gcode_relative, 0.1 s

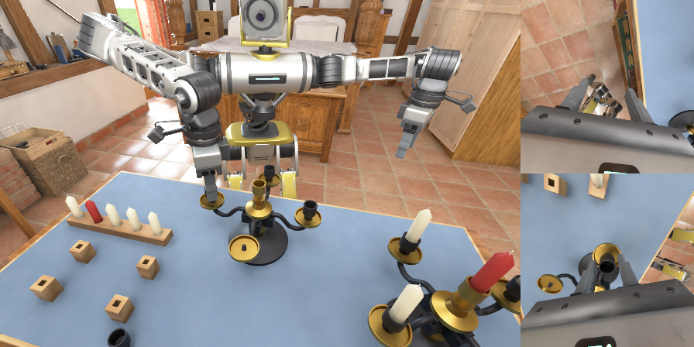R 471 -173 149, 0 0 -100, -99 -16 0, 36. L 371 340 166, 0 0 -100, 66 -75 0, 67. Base. Camera 889 -120 488, -80 10 -59, 12 99 1

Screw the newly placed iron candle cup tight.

T1 G91 G1 X0.3 Y1.1 Z0.3 A0.0 B0.0 C12.4 S36.3
